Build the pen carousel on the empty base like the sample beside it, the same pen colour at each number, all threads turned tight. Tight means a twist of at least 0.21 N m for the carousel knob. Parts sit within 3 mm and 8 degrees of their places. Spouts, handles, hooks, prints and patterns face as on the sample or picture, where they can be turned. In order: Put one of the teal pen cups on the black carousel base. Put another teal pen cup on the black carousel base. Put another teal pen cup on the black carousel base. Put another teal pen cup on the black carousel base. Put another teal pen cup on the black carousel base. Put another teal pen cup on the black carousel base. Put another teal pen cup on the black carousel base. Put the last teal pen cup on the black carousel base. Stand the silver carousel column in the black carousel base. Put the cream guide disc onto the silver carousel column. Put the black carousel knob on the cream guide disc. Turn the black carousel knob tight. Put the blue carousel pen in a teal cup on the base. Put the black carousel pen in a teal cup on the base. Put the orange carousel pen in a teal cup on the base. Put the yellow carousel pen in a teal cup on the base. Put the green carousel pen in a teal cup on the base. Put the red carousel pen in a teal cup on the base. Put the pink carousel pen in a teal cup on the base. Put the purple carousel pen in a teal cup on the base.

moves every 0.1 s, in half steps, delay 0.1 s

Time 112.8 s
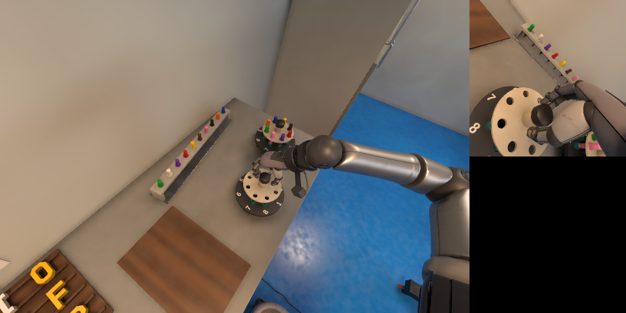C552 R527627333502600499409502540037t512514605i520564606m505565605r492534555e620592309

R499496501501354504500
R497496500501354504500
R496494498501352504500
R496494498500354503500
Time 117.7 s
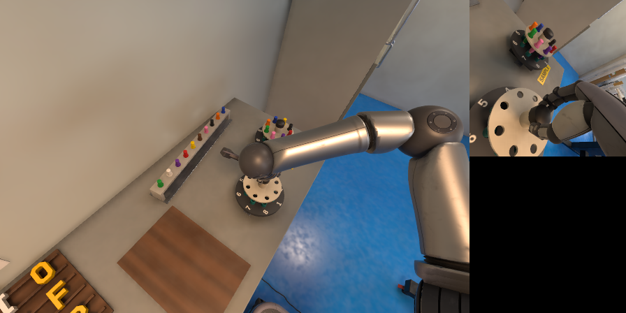C552 R527626333500600499581501559024t513520605i520556605m505556606r491536547e578557316

R499498499503544500500
hold
hold
hold
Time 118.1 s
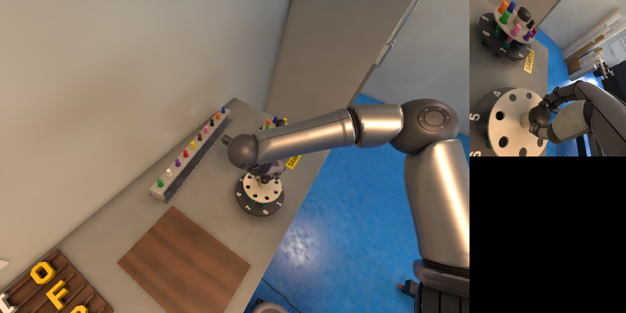C552 R527626334500600500591500542024t513520605i520557605m505557606r491537547e574554314

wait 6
R499500499500498500500t502508498i499495499m500497499e496492496
R499500499500492500500t499500500i500499500m500499500e496484493
R499498499500472500500t500499500i500502500m500502500e503476489
R499500499500446500500t500497500i500503500m500503500
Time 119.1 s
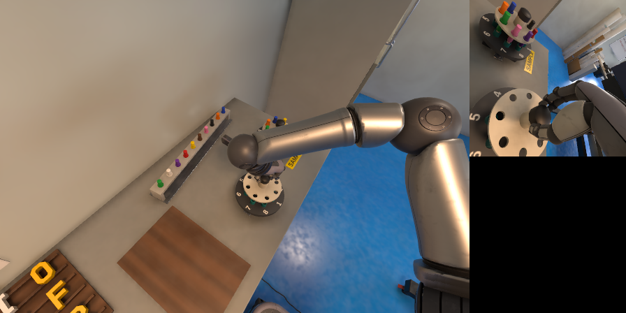C552 R527626334500600500587500549027t512518605i520558606m505558606r491537547e574553314

R500500500500414500500t500497500i500504500m500504500
R500500500500386500500t500494500i500506500m500507500r500499502e576496500
R501498499500368500500t500497500r500499504e607520506
R502498496500358500500i500502500m500503500r500499504
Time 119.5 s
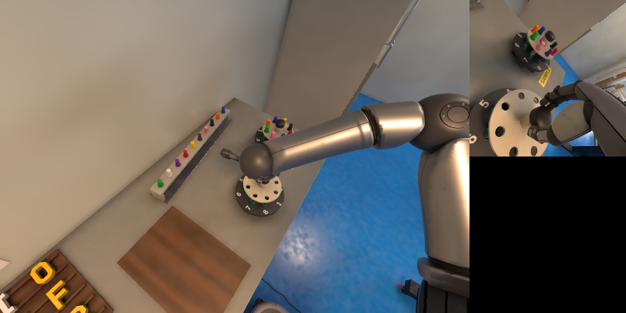C552 R527626334500600499555501584037t512514605i520564606m505564606r491536549e583551313

R499498496500356500500r500499505e646570506
R499498496500358500500r500499504
R497498494503372500500r501499504
R495498494503390500500
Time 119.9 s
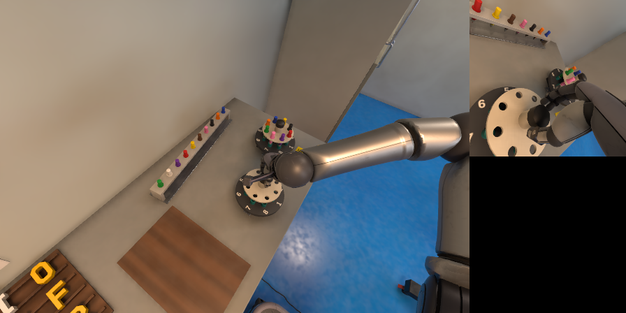C552 R527626334500600499484501599038t512514605i520564606m505565606r491534554e605563313

R493500493503404500500m500499500
R492500494501402501500e559704478
R496502496500386500500e548662469
R503502500501372499500e536588469
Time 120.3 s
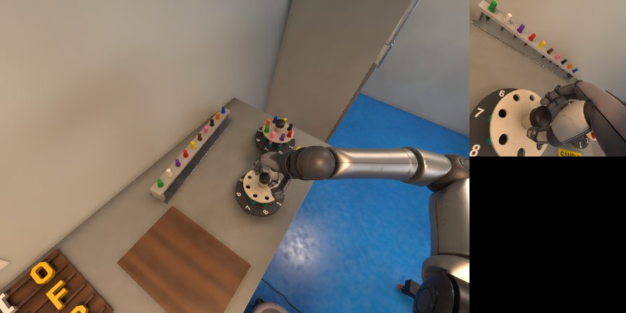C552 R526626333500600499435501576037t512514605i520564606m505564606r492534555e616591311

R506500503503362500500e529526478
R504498502503358503500
R500496503501356504500
R499496501501354504500
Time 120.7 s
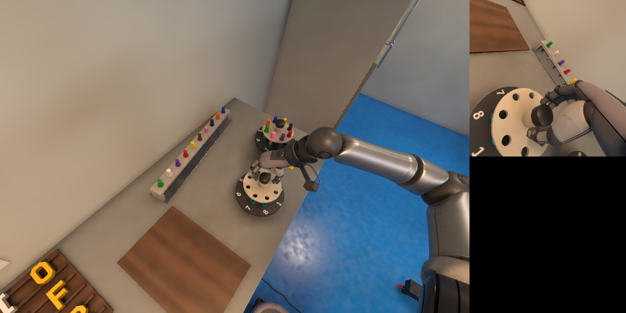C552 R527627333502600499400502503037t512514605i520564606m505564606r492534555e619593309

R496496501501354504500
R497496500500354503500
R497494500498354504500
R496492498498354504500
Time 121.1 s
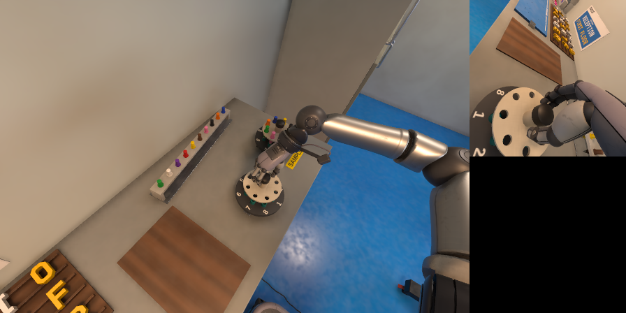C552 R528627334502600501420502441037t512514605i520564606m505564606r492534555e608575315

R493494496498354504500m500500499
R493496496498352504500
R495498494497352503500
R496498496497362500500e387488505
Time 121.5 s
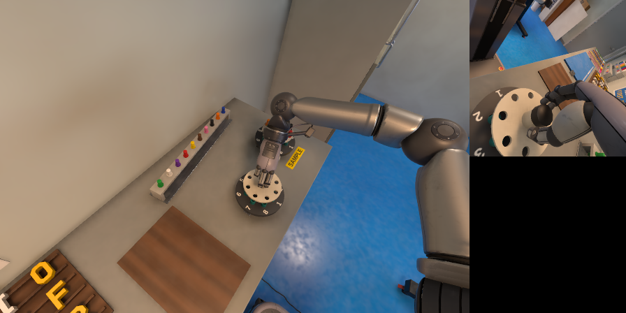C552 R527626334500600501484501401037t512514605i520564606m505564605r492534555e588565318

R496498496497380500500
R497498497497410500500
R500498497499444501500
hold
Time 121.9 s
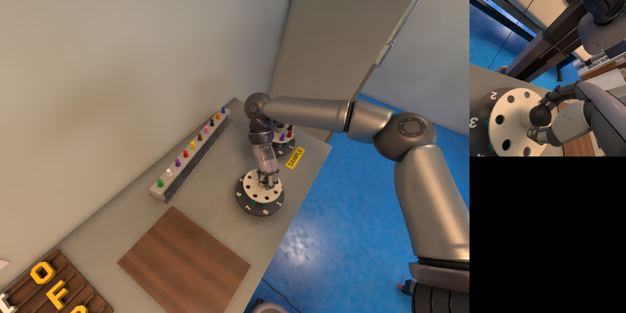C552 R527626334500600500538500408037t512514605i520564606m505564605r492534555e576565318

hold
R500498497
R500498497501500499500
hold
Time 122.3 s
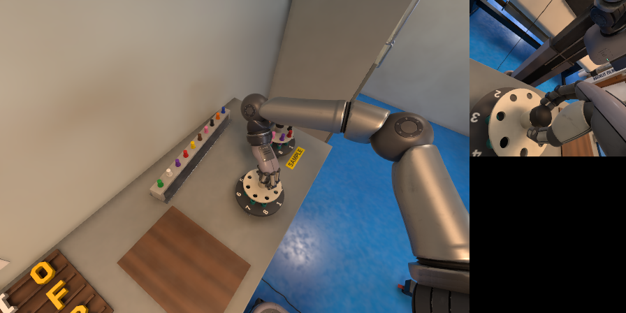C552 R527626334500600500542500409037t512514605i520564606m505564605r492534555e575565318

R500498497501502499500t500506499i500493499m500495500
R500498497500504500500
R499498499500508500500t500505500i500494500
R499498499500508500500t500504500i500496500m500495500
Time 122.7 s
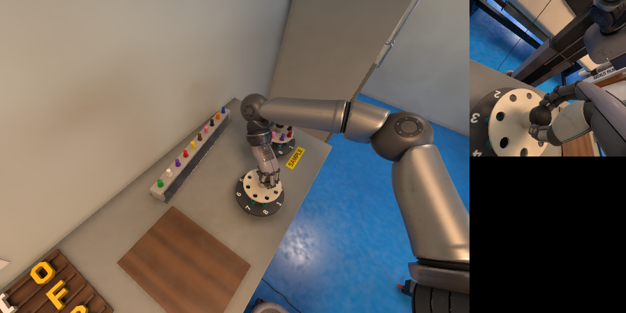C552 R527626334500600500540500408028t512519604i520558606m505559605r492534555e576565318

R499498499500510500500t500498500i500501500
R500498497500510500500t501500500i499498500m500501500
R500498497500522500500t501506499i499496499m500499499
R500498497500542500500t501512497i499493498m500496498r500500497
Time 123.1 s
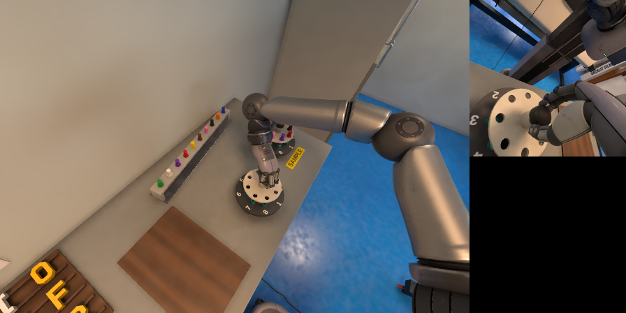C552 R527626334500600500533500406026t512519604i520557605m505559605r492534555e576565318

R500500497500576500500t501511498
R500498497501610501500i499494499
R500498497500634500500r500500498
R501498499500648500500t502509498r500500498
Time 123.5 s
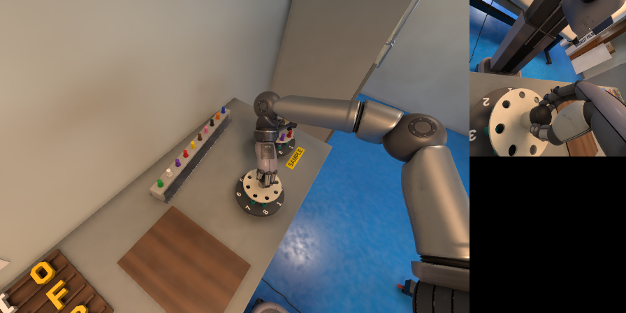C552 R527626334500600501488501401025t511520604i520557605m505558605r492534552e587566319

R501500499500654500500r500500498e645554479
R501500499500656500500t503511498i499492498m500495499r500500498
R499500496499656501500t503511498m500493499r500500498
R497500497498656504500t503512497i498490497m499492498r500500498e613640460
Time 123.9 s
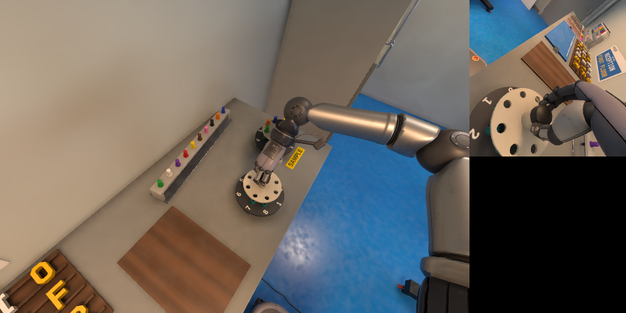C552 R527626334502600501420502441025t511522604i521558606m506560605r492534549e608575315

R494500497498658504500r500501498
R497500500501660504500t504512497i498491498
R499498501501660501500t504513497i499492498m500494498
R499498501503660500500
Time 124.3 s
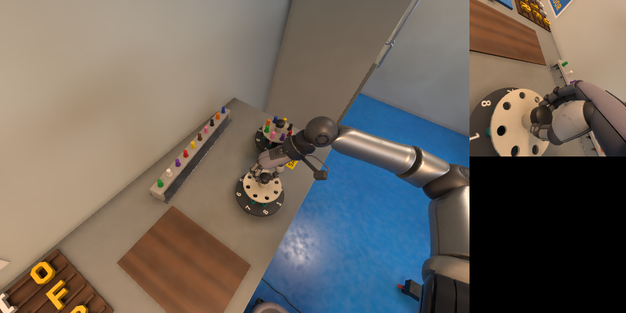C552 R527626333501600499402501519024t511520604i520557605m505558605r492535548e619592309

R499498501503660500500r499501499
R499498501504660502500
R500498500504660502500
R500500500506660500500e388350542
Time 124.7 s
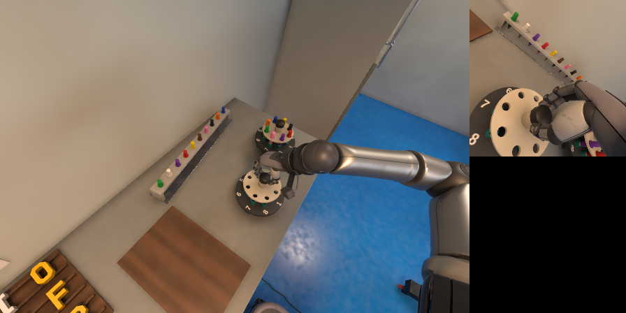C552 R527626333501600498448502585024t512520604i520557605m505558605r491536547e615584313

R501498501504660499500
R501498501506660497500
R501498501504660496500
R500498500504658496500t502509498i499494499m500497499
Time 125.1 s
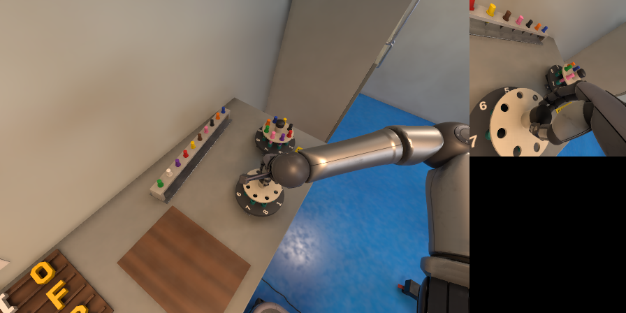C552 R527626334499600498528502596024t513520604i520557605m505557605r491536547e594563317

R501500499503648497500t501511497m500496499e374452492
R500498497503630497500t502513497i499493498e393454482
R500498497503598497500t502515496e420458479
R500498497501560499500m500496499
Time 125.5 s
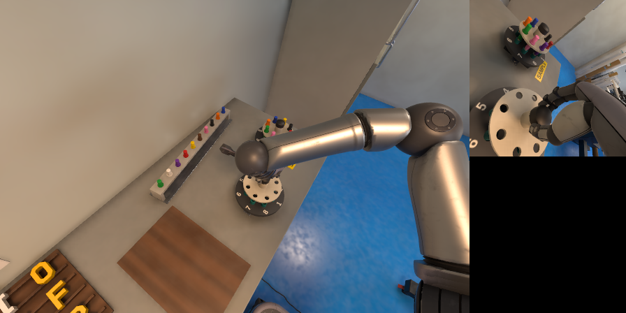C552 R527626334500600499585500553024t512519604i521556605m505557605r491536547e576555315

hold
Rt502510498i499495499m500497499
hold
R500498497
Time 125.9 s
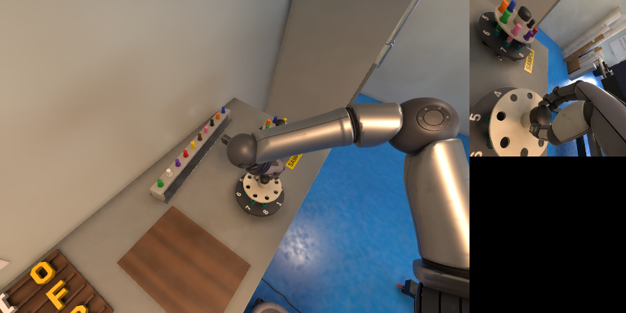C552 R527626334500600499591500542025t512520604i521556605m505558605r491536547e573554314

Rt502512498i498494499m500496499
Rt501506499i499497499m500498499
R500498497501496501500t500499500i501500500m500499500e499492496
R500498497501482501500t500498500i501501500m500501500e502480490
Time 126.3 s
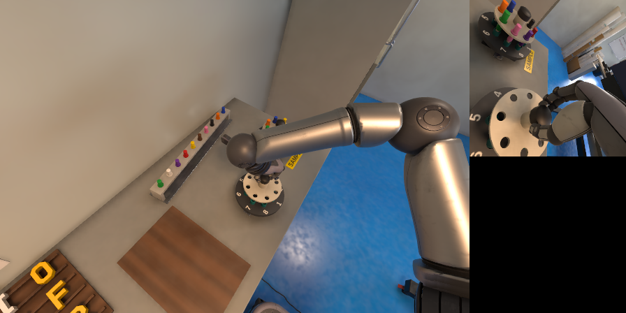C552 R527626334500600499591500542026t512519604i521557605m505558605r491536547e573553314

R500498497500460500500t500497500i500503500m500503500
R500498497500430500500t500497500i500504500m500504500
R500498497500398500500t500497500i500504500m500504500
R501498499500376500500i500505500m500503500r500499503e592504501
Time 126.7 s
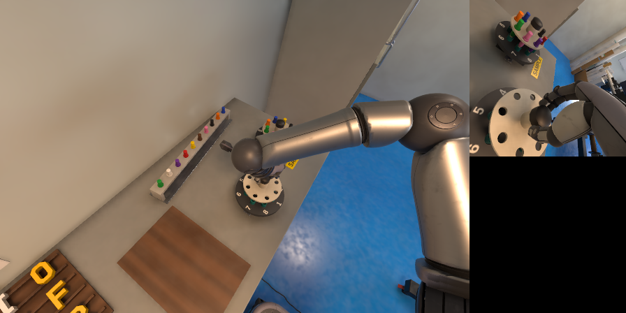C552 R527626334500600499574500567033t512515604i521561605m505562605r491536547e577550312

R500498497500362500500i499503500m500502500r501498505e617530508
R500498497500358500500t501500500r501498506
R499498496501356501500r500499505
R499498496501366501500r500500504e646606497
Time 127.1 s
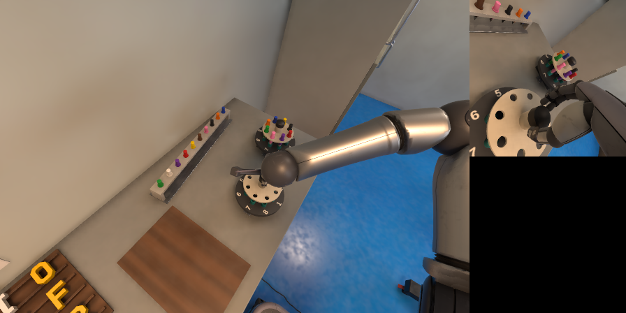C552 R527626334500600499511501599036t512515604i520564605m505564605r492534553e596555313

R497498494503384500500e626634497
R493500493503402500500
R492500494503414500500e572704490
R493502496500406500500e550694478
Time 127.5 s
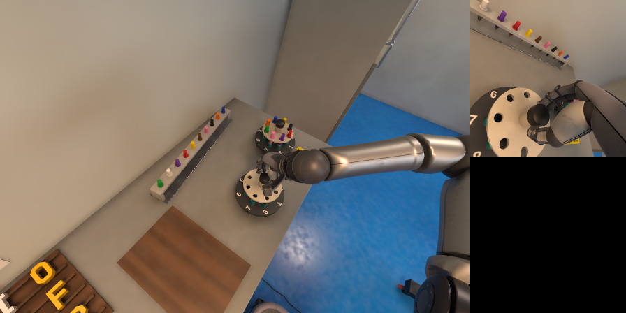C552 R527626334500600499455500589036t513515604i520564605m505564605r492534555e614579313

R499502499500388500500e543638467
R504500502501372499500e535574470
R507498502503362500500e526518481
R504496502503356503500
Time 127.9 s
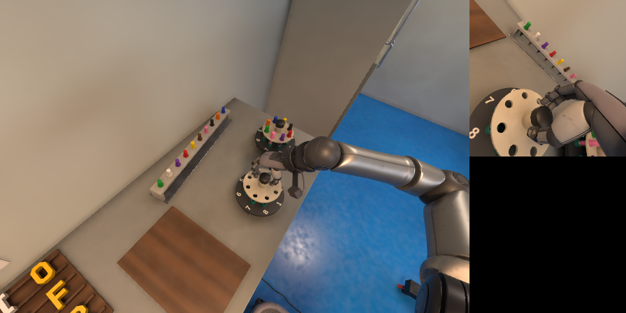C552 R527626333502600499411502546036t513515604i520564605m505564605r492534555e619595309

R499496501501354504500
R496496501501354504500
R496496501501354504500
R497494500500354503500
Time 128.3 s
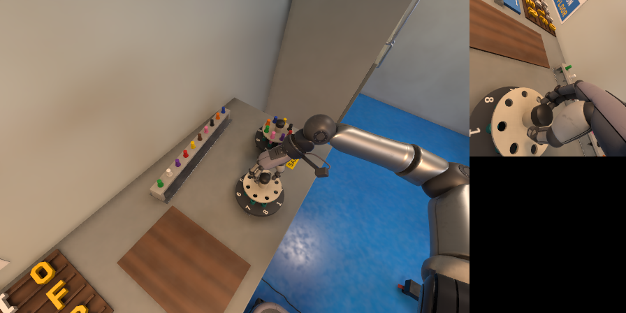C552 R527627334502600500404502471036t513515604i520564605m505564605r492534555e615585312

R497494500498354504500
R494492497498354504500
R493494496497354506500
R493496496497354503500
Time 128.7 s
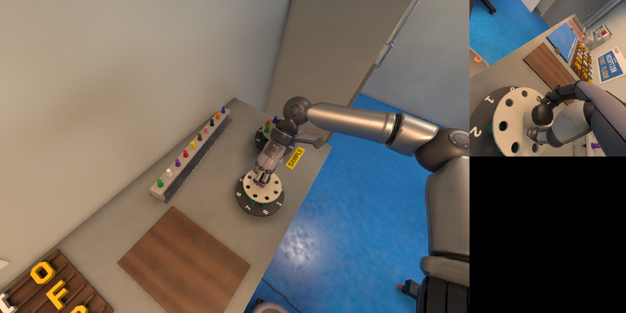C552 R527626334501600501451502413037t513515604i520564605m505564605r492534555e597568317

R495496494497354503500
R496498496499366501500
R497498494497384500500
R499498496499416499500e446500498
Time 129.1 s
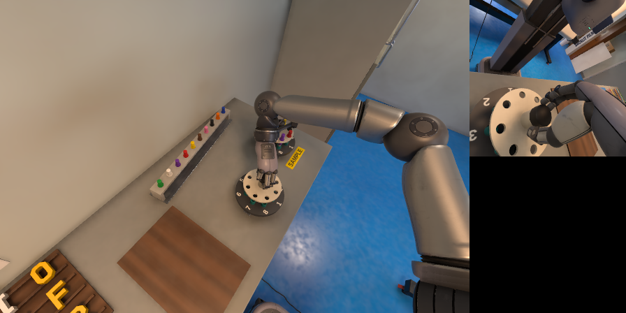C552 R527626334500600500521500402037t513515604i520564605m505564605r492534555e579564318

hold
R500498497500478500500
R501498499
hold
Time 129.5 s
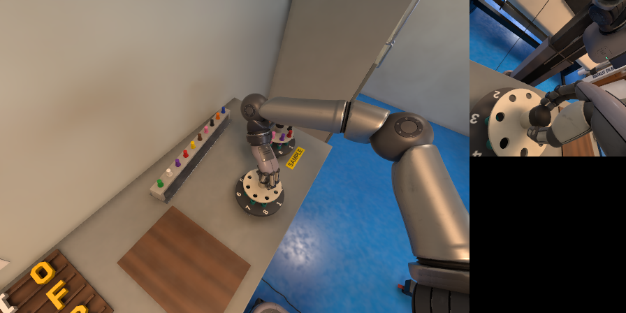C552 R527626334500600500541500409037t513515604i520564605m505564605r492534555e576565318

hold
R499498499500502500500t500502500i500498500m500499500
R499498499500506500500t500505500i500494500m500495500
R500498497500508500500
R500498497500510500500t500504500i500494500m500495500
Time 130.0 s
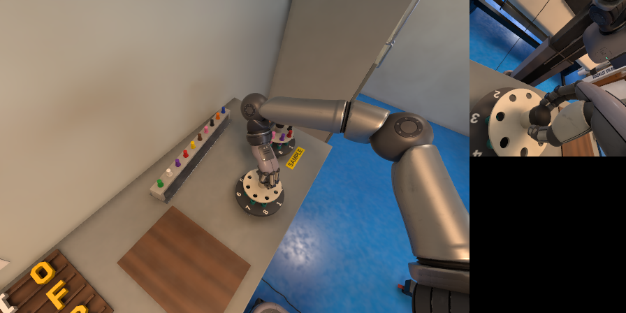C552 R527626334500600500540500408029t513518604i520559606m505560605r492534555e576565318

R500498497500510500500t500504500m500495500
R500498497500514500500t500499500i500499500m500495500
R500498497500532500500t500504499i499497499m500499499
R499500499501558501500t501510498i499494498m500497498r500500498
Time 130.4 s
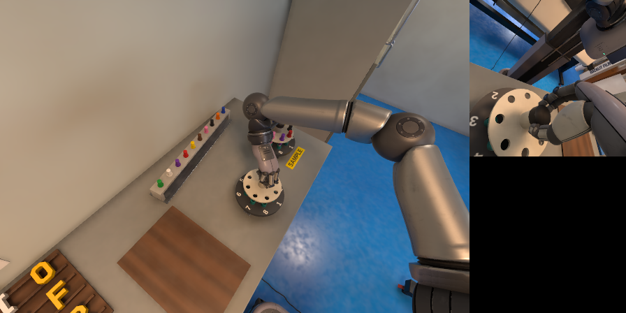C552 R527626334500600500529500404026t512519604i520557605m505558605r492534555e577565319

R500500500501592501500
R499498499501622501500m500496499r500500497
R500498497500642500500
R500498497500652500500t502510498i499493499m500495499r500500498
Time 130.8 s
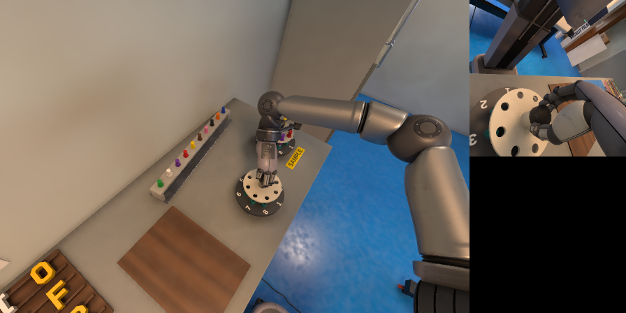C552 R527626334500600501478501402025t512521604i520557605m505559605r492534552e589566318

R501500499499656501500t502511497m500494498r500500498
R500500497499656501500t502512497i499492498m499493498r500500498
R497500497497656503500t502511497r500500498
R494500497500656503500i498491497m500491497r500500498e598646458
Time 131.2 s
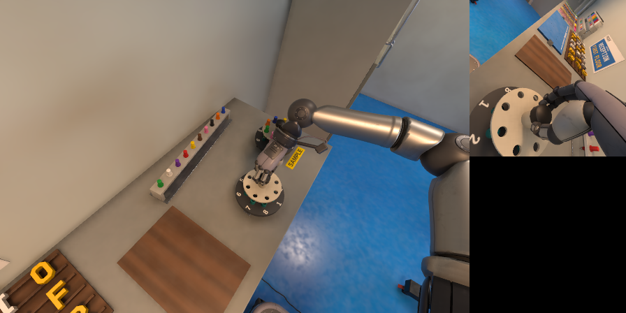C552 R527626334502600501414502449024t512522604i521558606m505560605r492534550e611577314

R494500497500658503500r500501498
R497498500503660503500
R499498501503660503500t504512497i499493499m499494498r500501499
R499498501503660503500
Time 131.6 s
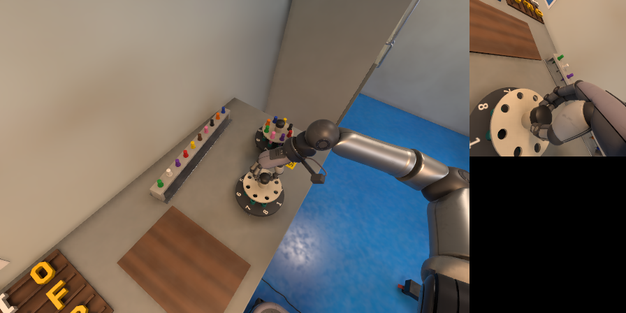C552 R527626333502600499404502529024t512521604i520557605m505558605r492535548e619593309

R500498500503660503500
R500498500504660502500r500501499
R500498500504658502500
R500498500504658499500
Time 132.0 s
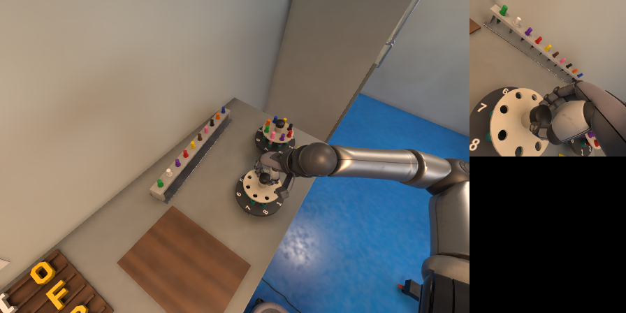C552 R527626333500600498457502590024t513521604i520557605m505558604r492536547e613581313

R501498501504658499500
R500498500504660496500
R500498500506658497500t500512497i499492498
R499498499504654499500
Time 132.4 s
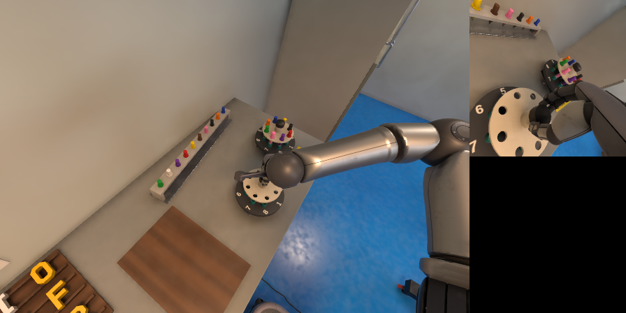C552 R527626334500600498538501592024t514520604i520557605m505557604r492536547e591562317

R500498497504638499500e384450485
R500498497501616499500e406450479
R500498497501580499500
hold
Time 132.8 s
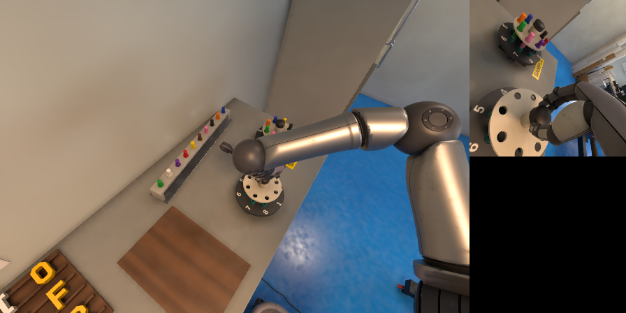C552 R527626334500600500587500550024t513520604i520556605m505557604r492536547e575555315

hold
hold
hold
R500498497
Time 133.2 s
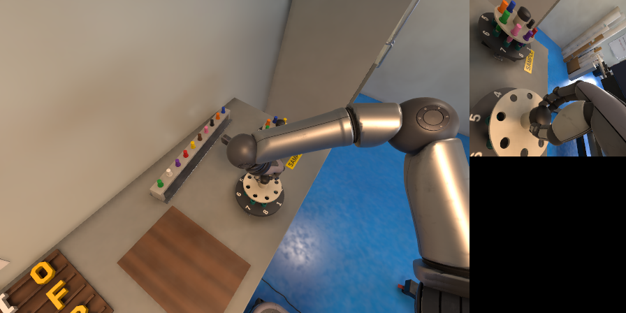C552 R527626334500600500591500542024t513520604i520556605m505557604r492536547e573554314

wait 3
R502496496
hold
Rt501513497m501496499
hold
hold
R500498497500498500500t500507499i499497499m500498499e499492496
R500498497500492500500t499500500i500499500m499500500e497484491
R500498497500472500500t500499500i500501500m499501500e505476487
R500498497500446500500t500497500i500503500m500503500
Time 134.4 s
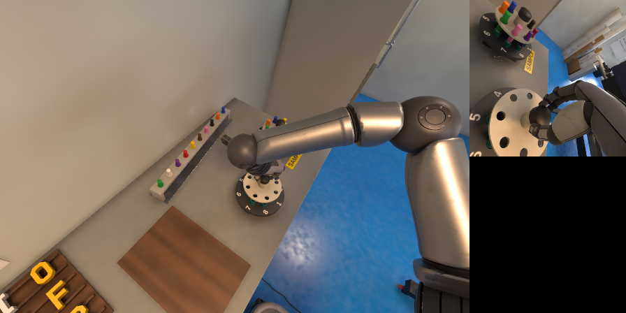C552 R527626334500600500587500549027t513518604i520558605m505559605r492536547e573552313

R500498497500414500500t500497500i500504500m500504500
R500498497500386500500t500496500e576496500
R502498496500368500500i500503500m500502500e607518506
R502498496501360501500t500499500i500503500m500502500r500499504
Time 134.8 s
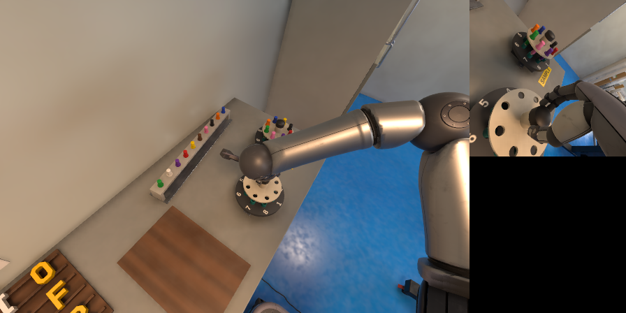C552 R527626334500600499547500588035t513515604i520562605m505562605r492536547e582550313

R499498496501356501500r500498505e646568506
R499498496501358501500r500498506
R497498494500374500500r500499504
R495498494503392500500r500500503
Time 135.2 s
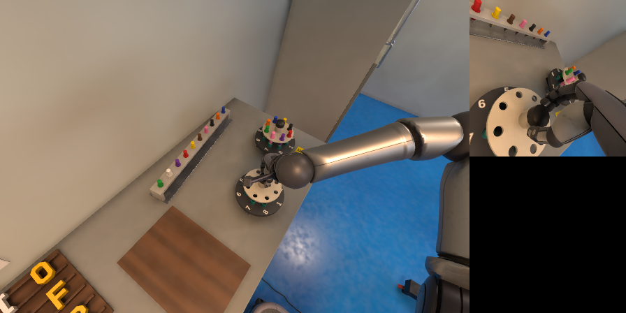C552 R528626334500600499484501599036t513515604i520564605m505564605r492534553e605562313

R493500493503408500500r500500502
R493500496503408500500e563712482
R497502497500394500500e546666470
R503502500501378499500e538592467
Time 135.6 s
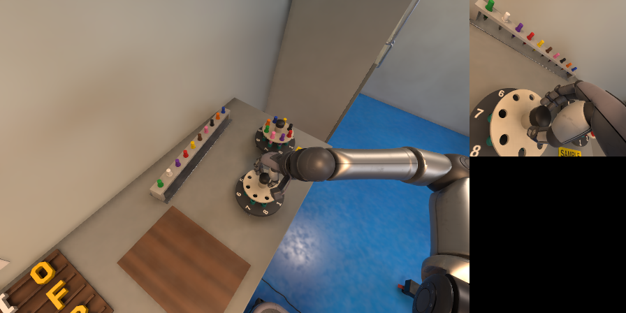C552 R526626333500600499432501573036t513515604i520564605m505564605r492534555e616591311

R506500503501366499500
R504498502501360501500e514492492
R500498503501356504500
R497496500501354504500
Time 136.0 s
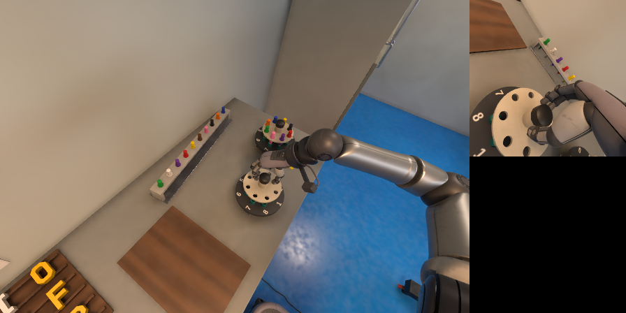C552 R527627333502600499402502518036t513515604i520564605m505564605r492534555e619593309

R497496500501354504500
R497494500501354504500
R497494500498354504500
R496494498498354504500
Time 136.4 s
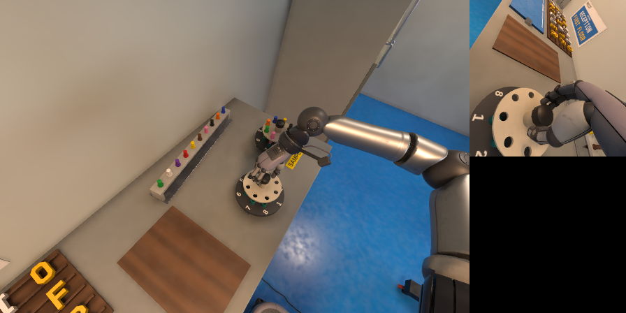C552 R528627334502600500423502437036t513515604i520564605m505564605r492534555e610577315

R493494498498354504500
R493496496498354504500m501500500
R493496496497354503500
R495498494499360501500
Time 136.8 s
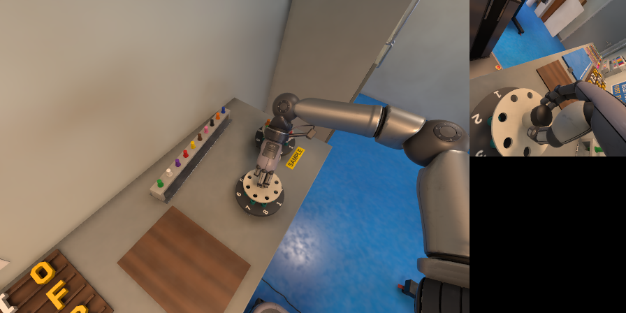C552 R527626334500600501488501401036t513515604i520564605m506564605r492534555e589566318

R496498496497376500500
R499498496497402500500
R500498497497438500500
R500498497500468500500
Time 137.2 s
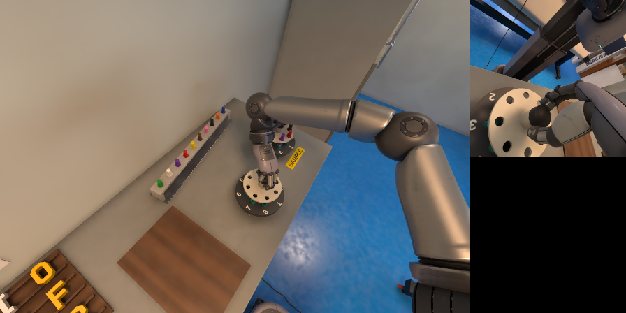C552 R527626333500600499536499407036t513515604i520564605m506564605r492534555e576564318

hold
hold
hold
R500498497500504500500t500502500i500497500m500498500
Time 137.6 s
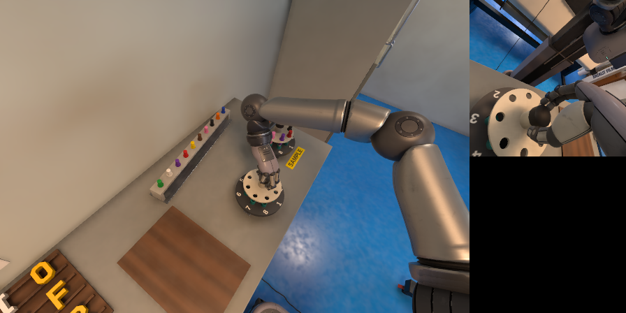C552 R527626333500600500541500409036t513515604i520564605m506564605r492534555e575564318

R500498497500506500500t500505500i500495500m500496500
R501498499500508500500i500495500m500496500
R501498499500510500500t500504500i500494500m500496500
R500498497500510500500t500499500i500494500m500496500
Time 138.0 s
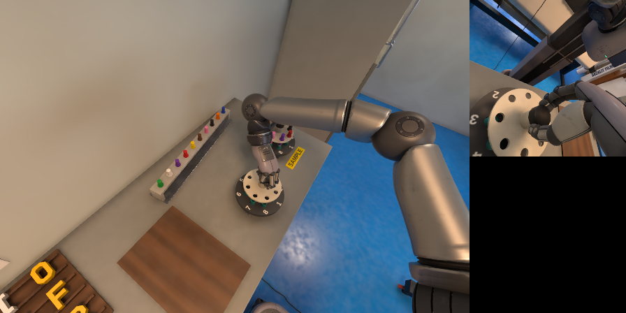C552 R527626334500600500538500407028t513519604i520558606m506560605r492534555e576564318

R500498497500514500500i500499500m500496500
R500498497501532501500m500498500
R499498499501558501500t501506499i499496499e541512506
R500498500500592500500t501512498i499493498m499496498r500500498
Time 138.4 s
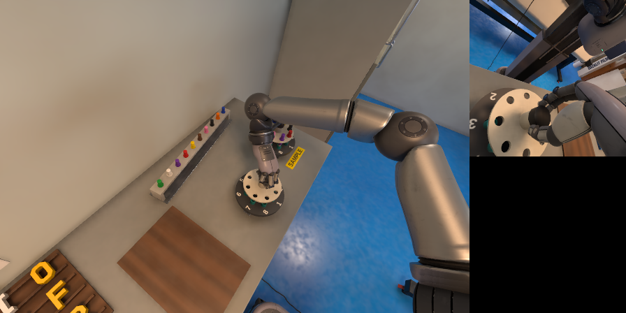C552 R527626333500600500524500403027t513518604i520557606m506558605r492534555e579564318

R500498500500622500500
R499498499500642500500i499493498m499495498r500500497
R500498497500652500500t501510498i498492498m500494498
R501498499500656500500t501511498i498491498m500493498r500500498
